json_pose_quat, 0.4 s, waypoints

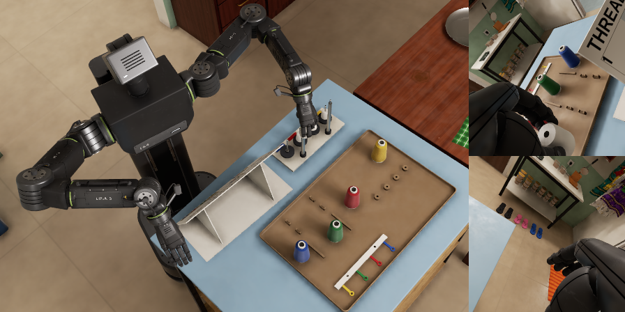R 534 -118 396, 0 0 -100, 100 0 0, 81, tips 13 -10 103, 18 89 104, 3 90 105, -11 90 102, -24 88 86. L 312 444 243, 1 1 -100, -96 29 -1, 22, tips 12 -22 104, 21 -56 106, 5 -56 105, -8 -35 47, -18 -35 43. Base. Camera 1179 -143 1763, -51 18 -84, 49 86 -11
{"right": {"position": [0.534, -0.118, 0.396], "rotation": [0.001, -0.708, -0.707, 0.001], "gripper": 0.081, "thumb": [0.013, -0.010, 0.103], "index": [0.018, 0.089, 0.104], "middle": [0.003, 0.090, 0.105], "ring": [-0.011, 0.090, 0.102], "little": [-0.024, 0.088, 0.086]}, "left": {"position": [0.312, 0.444, 0.243], "rotation": [0.009, -0.594, 0.804, 0.000], "gripper": 0.022, "thumb": [0.012, -0.022, 0.104], "index": [0.021, -0.056, 0.106], "middle": [0.005, -0.056, 0.105], "ring": [-0.008, -0.035, 0.047], "little": [-0.018, -0.035, 0.043]}, "base": [0.000, 0.000, 0.000]}

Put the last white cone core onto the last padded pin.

{"right": {"rotation": [0.000, -0.708, -0.707, 0.000]}, "left": {"position": [0.239, 0.419, 0.203], "rotation": [0.003, -0.535, 0.845, -0.002], "gripper": 0.008, "thumb": [0.014, -0.035, 0.101], "index": [0.019, -0.047, 0.103], "middle": [0.005, -0.052, 0.103], "ring": [-0.008, -0.034, 0.048], "little": [-0.018, -0.034, 0.044]}, "base": [0.000, 0.000, 0.001]}
